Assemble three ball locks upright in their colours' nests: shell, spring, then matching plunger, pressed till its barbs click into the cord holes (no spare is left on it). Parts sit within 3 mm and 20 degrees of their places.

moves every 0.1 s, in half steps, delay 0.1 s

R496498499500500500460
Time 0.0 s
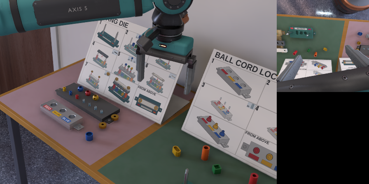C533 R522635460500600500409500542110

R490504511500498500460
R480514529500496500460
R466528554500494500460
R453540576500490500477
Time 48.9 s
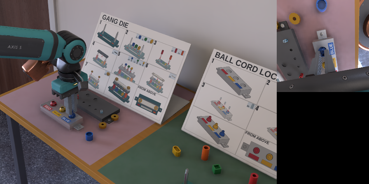C533 R454703523499600499435499424010

hold
R502542502500506500500
hold
hold
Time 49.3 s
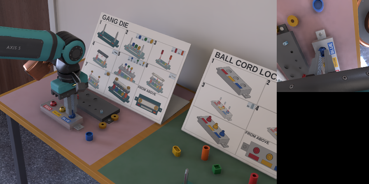C533 R454703523500600500430500429009

R503534505502492498500
R505526507503480496500
R507522507505474493500
R507520507510474489500
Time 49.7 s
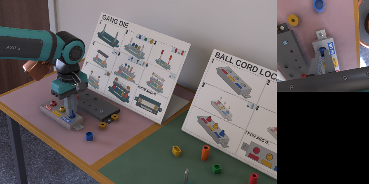C533 R454703523500600500433500426010

R507518507514490488500
R507518507516506486500
R507518507516520486500
R507518507516522486500
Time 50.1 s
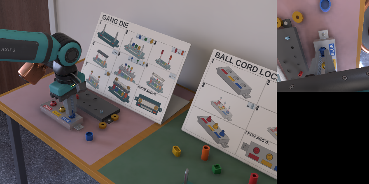C533 R454703523505600505439507421010

R507518509512516490500
hold
hold
hold
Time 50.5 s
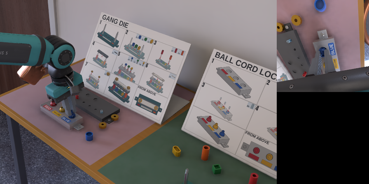C533 R453703523511599510432515428010

R509526509507498495500
R511532510509494491500
R511536510512492488500
R510540512512494488500
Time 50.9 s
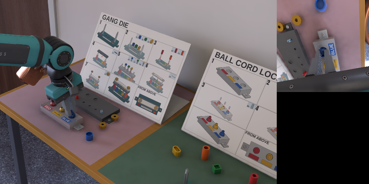C533 R453703523513598512434518427010

R510542512510496489500
hold
hold
hold
